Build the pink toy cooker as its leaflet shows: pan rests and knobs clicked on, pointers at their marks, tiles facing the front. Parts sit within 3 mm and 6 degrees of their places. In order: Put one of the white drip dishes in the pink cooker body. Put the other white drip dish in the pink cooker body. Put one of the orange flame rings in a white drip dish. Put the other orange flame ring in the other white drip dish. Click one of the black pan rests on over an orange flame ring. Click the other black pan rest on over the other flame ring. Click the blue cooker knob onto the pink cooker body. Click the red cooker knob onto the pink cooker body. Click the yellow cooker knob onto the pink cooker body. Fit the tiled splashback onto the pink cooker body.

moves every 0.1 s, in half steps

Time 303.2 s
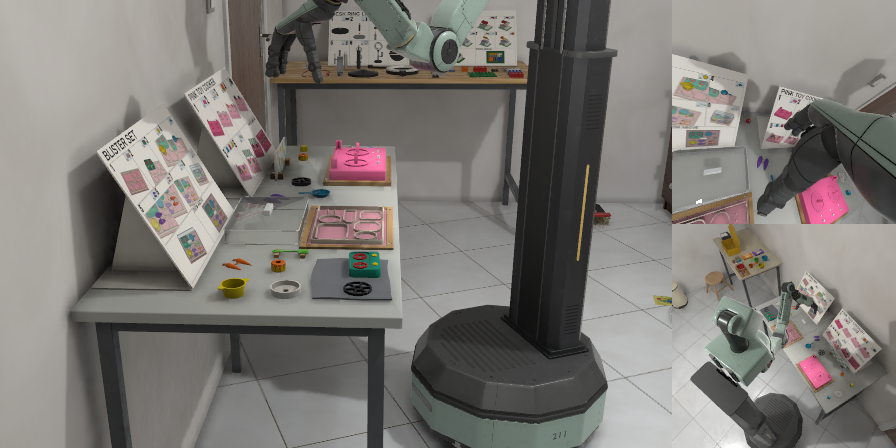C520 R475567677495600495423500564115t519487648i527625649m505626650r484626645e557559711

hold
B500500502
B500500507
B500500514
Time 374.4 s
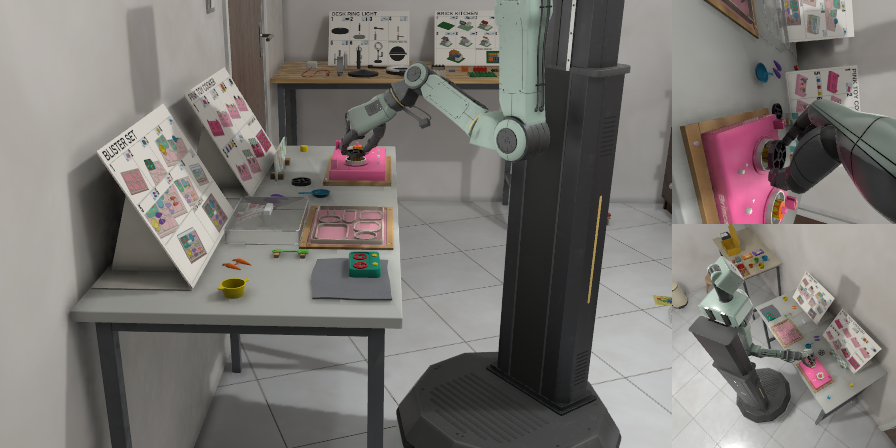C520 R512629749476580555409500459029t519524649i519590650m508554576r487551567e602603668

hold
hold
Rt499506499i501493499r500501500
R500498500t500502500i501498500r500501500
R500494500t500499500i500501500r500499500
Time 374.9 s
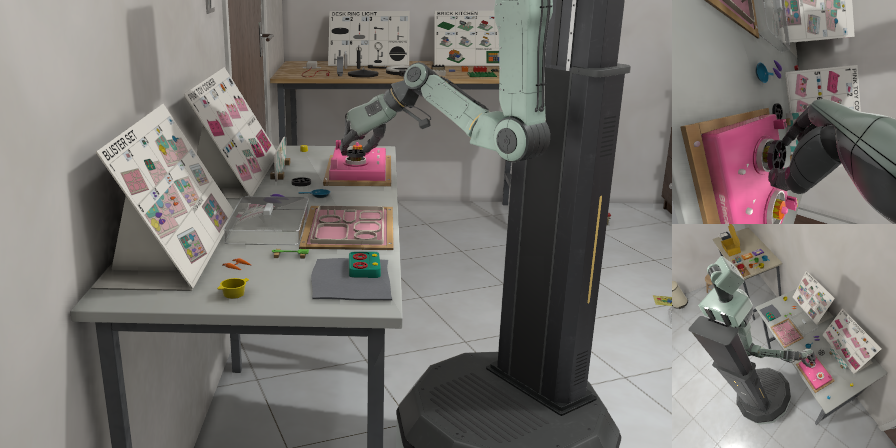C520 R512630749476580555409500459029t519523649i519590650m508554576r487552567e602603667

R500492500r500499500
R500490500t500499500
R500488500t500499500i500501500
Rt500497500i500503500
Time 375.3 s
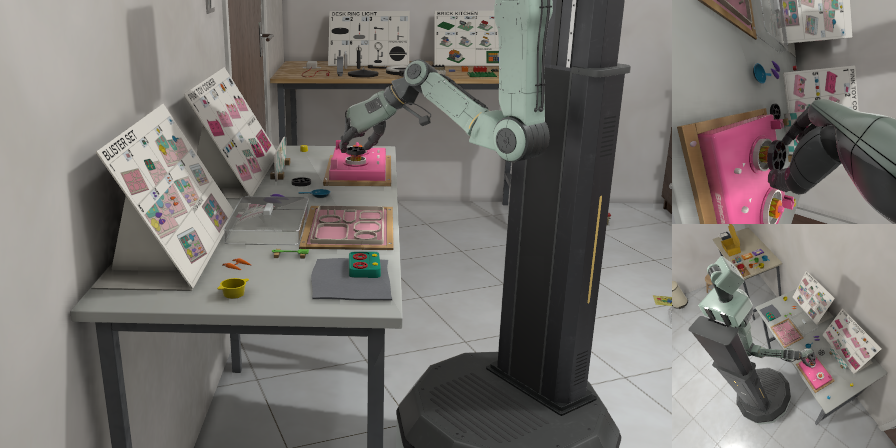C520 R512627749476580555409500459032t519521649i519591650m508554576r487551567e602603668

R500498500t500496500i500505500
Ri500503500m500499504r500499504
Rm500500507r500499506
Rt501503500i501497500m500499513r500498512
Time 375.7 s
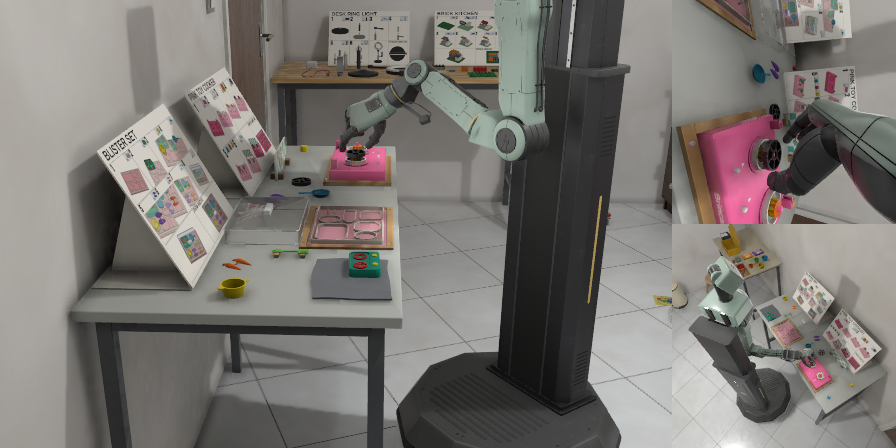C520 R512627749476580555409500459037t519518649i519595650m508553578r487550569e602603668

R500500498t501507500i501494500
R500502498t501510500i501491500
Rt500510500i500489500
Rt500503500i500494500
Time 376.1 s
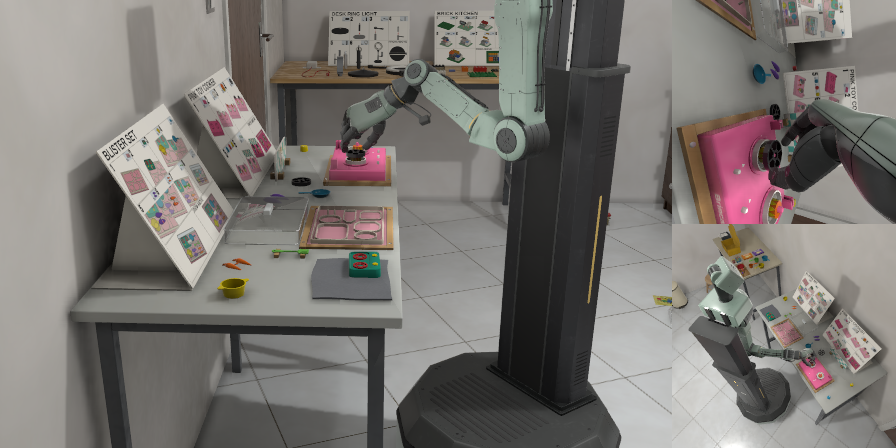C520 R512628749476580555409500459023t520527649i520586650m508552590r487548580e602603668

R500502500t500503500i500495500
R500504500i500496499
R500504498t500508498i501489498m500500497r500500498
R502506498t501512497i502487497m500499496r500500496
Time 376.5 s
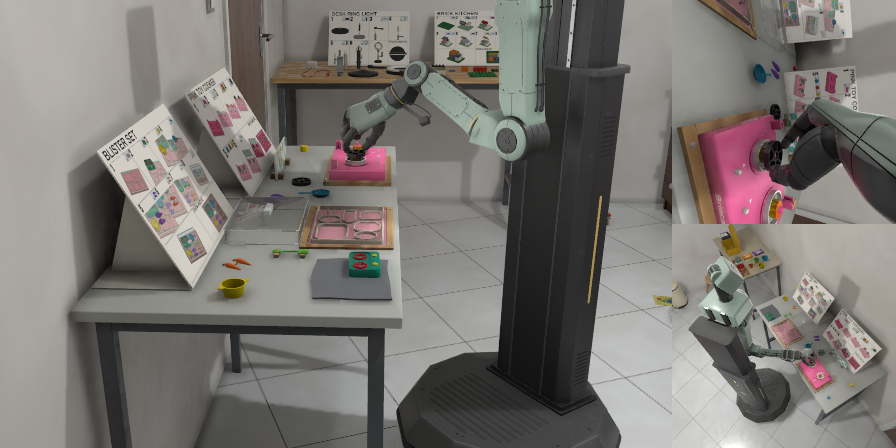C520 R512628749476580555409500459017t519530649i520580650m508552589r487548579e602603668

R502510500t501505499i501493499
R502518500i501495499m500500496r500500496
R500524500m500500496r500500497
R500528500t502502500i501496499m500500496r500500497
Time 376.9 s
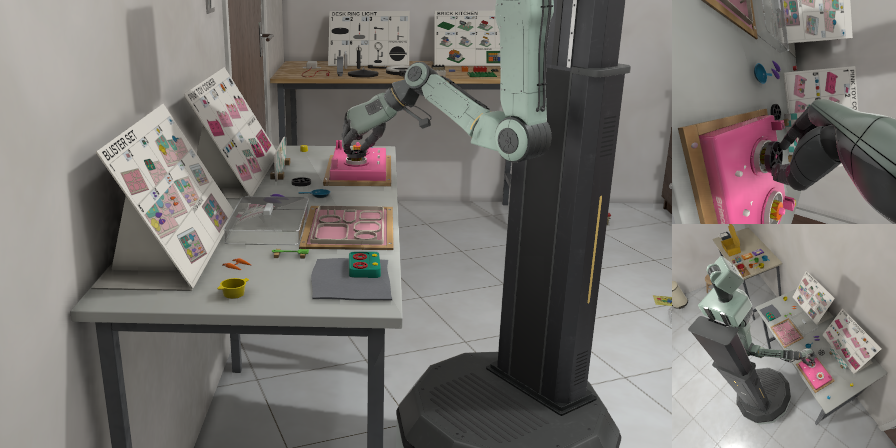C520 R512629749475579556409500459014t517532648i520579650m508552584r487549574e602602667

R502532500t502501500i500497499m500500497r500501497
R502534502t502500500i500498500m500501498
Rm500501500r500501500
Rt504502500i501495499
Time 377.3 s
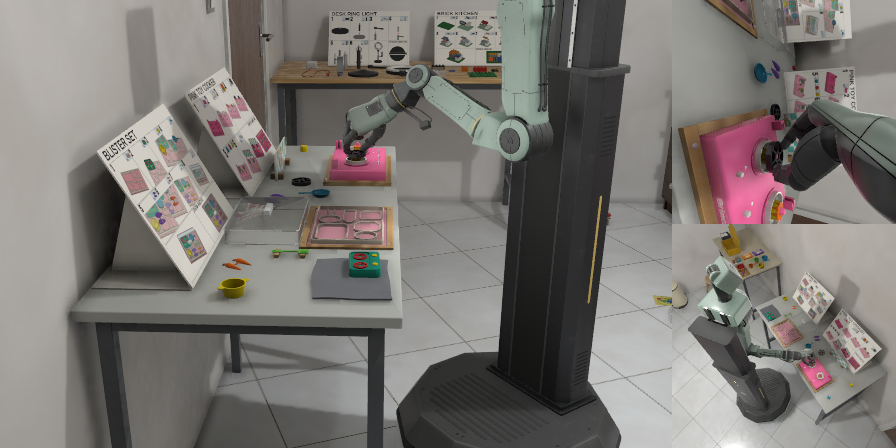C520 R512629749474579556409499460015t516532647i520580649m509552581r487549572e603602666

Rt504504500i501493499m500501498r500501499
Rm500500497r500501497
Rt504507499i501491498m500500496
Rm500501497r500501497
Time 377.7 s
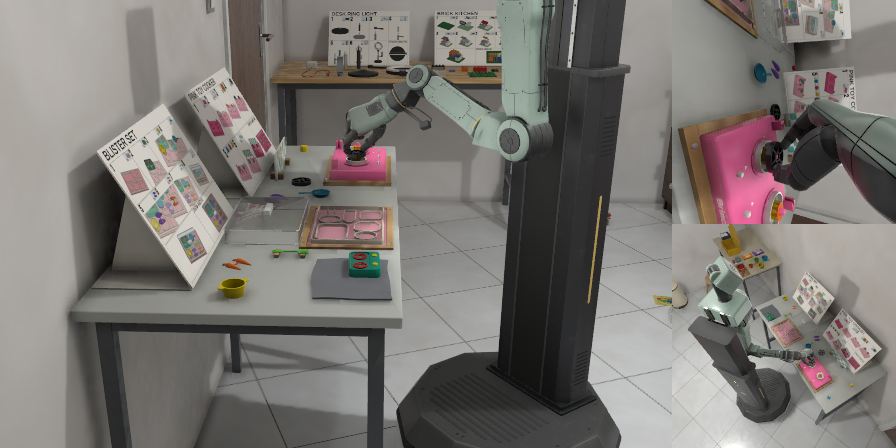C520 R512629749474579556409498460015t516532648i520580649m509553578r487551570e603602666

Rt504505500i501492499
Ri501493499
R500530502
R500516502t504497500i500501500m500499502r500499502
R500500502t503484501i499515501m499500507r500498507
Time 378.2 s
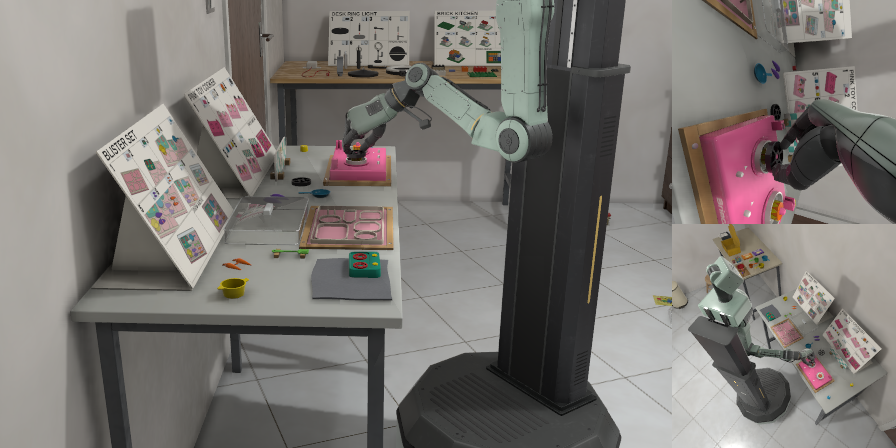C520 R512629748474579556409499460015t516533648i520580649m509554577r487551568e603602667

R500496502t503475501i499525501m499499512r500497509
R500494500t502474500i499527500r500499507
R498486498i500515499r500499506
R492482497t500494500i500505500m500500502
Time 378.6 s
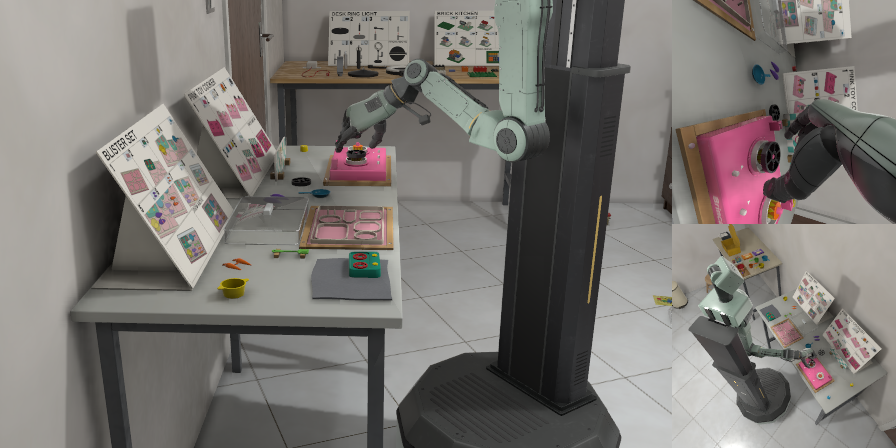C520 R512627748476580555409500459054t519506648i519606650m508553588r487549578e602603668

R473482491t500499500
R452480482t500501500i500499500
R433482476
R421486471t500501500
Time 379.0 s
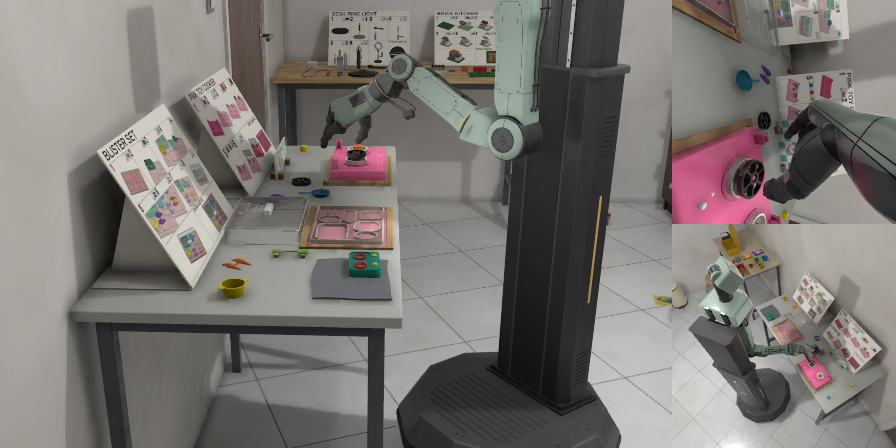C520 R500623744476580555409501460054t519506648i519606650m508553589r487548580e599603673

R417494470
R417506470
R421520471
R429534473
